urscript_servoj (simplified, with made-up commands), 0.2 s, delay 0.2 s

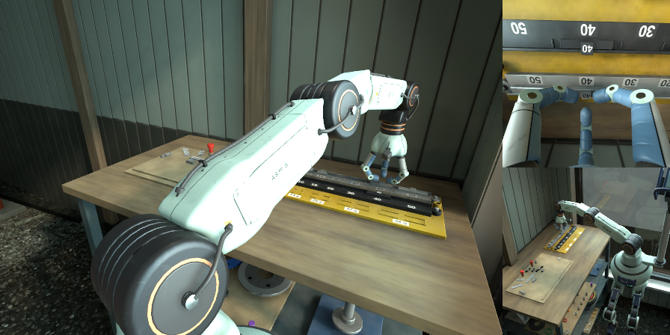R joints 108 67 34 11 80 -80, -234 -684 45, -1 -5 -100, 87 -49 1, 24, tips 0 -20 132, 17 10 133, -18 10 132. Torso joints 166. Base. Camera -247 171 414, 43 -81 -40, -88 -47 0
servoj([1.8785, 1.1637, 0.5978, 0.1901, 1.3943, -1.3970])
rq_move(212)
set_thumb([0.000, -0.020, 0.132])
set_index([0.017, 0.010, 0.133])
set_middle([-0.018, 0.010, 0.132])
set_torso([0.166])
set_base([0.000, 0.000, 0.0000])

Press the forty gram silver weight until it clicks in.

servoj([1.8782, 1.1546, 0.6282, 0.1925, 1.3672, -1.4031])
rq_move(236)
set_thumb([0.000, -0.014, 0.133])
set_index([0.009, 0.005, 0.133])
set_middle([-0.011, 0.007, 0.133])
